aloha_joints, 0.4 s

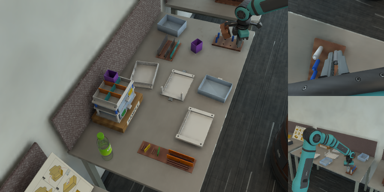R joints -4 12 117 -1 51 -46, 686 39 676, 0 -1 -100, -77 64 0, 10. Camera 94 1246 1860, 48 -39 -78, -70 -71 -8
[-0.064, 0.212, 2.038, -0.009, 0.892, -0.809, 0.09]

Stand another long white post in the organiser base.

[-0.101, 0.185, 1.970, -0.009, 0.988, -0.774, 0.00]
